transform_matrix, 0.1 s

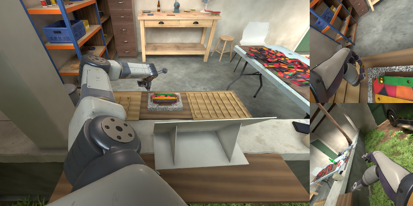R 496 -313 282, 69 66 -30, 69 -72 -1, 96, tips 15 -12 123, 21 106 124, 4 106 125, -13 107 122, -28 104 102. L 396 783 58, 0 1 -100, -4 -100 -1, 2, tips 18 -34 106, 19 -57 108, 7 -45 63, -10 -42 56, -22 -42 51. Base. Head 62 41. Camera 89 75 618, 35 67 -66, 89 -46 0
right matrix: 0.221 0.693 0.687 0.496 0.199 -0.721 0.664 -0.313 0.955 -0.010 -0.297 0.282; gripper: 0.096; thumb: 0.015 -0.012 0.123; index: 0.021 0.106 0.124; middle: 0.004 0.106 0.125; ring: -0.013 0.107 0.122; little: -0.028 0.104 0.102
left matrix: 0.999 -0.039 0.005 0.396 -0.040 -0.999 0.005 0.783 0.005 -0.005 -1.000 0.058; gripper: 0.002; thumb: 0.018 -0.034 0.106; index: 0.019 -0.057 0.108; middle: 0.007 -0.045 0.063; ring: -0.010 -0.042 0.056; little: -0.022 -0.042 0.051
base: 0.000 0.000 0.000
head: 1.090 0.722

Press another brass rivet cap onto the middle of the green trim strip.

right matrix: 0.220 0.693 0.686 0.496 0.199 -0.721 0.664 -0.313 0.955 -0.010 -0.297 0.282
left matrix: 1.000 -0.013 0.001 0.436 -0.013 -1.000 -0.003 0.741 0.001 0.003 -1.000 0.070; gripper: 0.000; thumb: 0.020 -0.049 0.098; index: 0.022 -0.043 0.099; ring: -0.010 -0.043 0.056; little: -0.021 -0.041 0.051
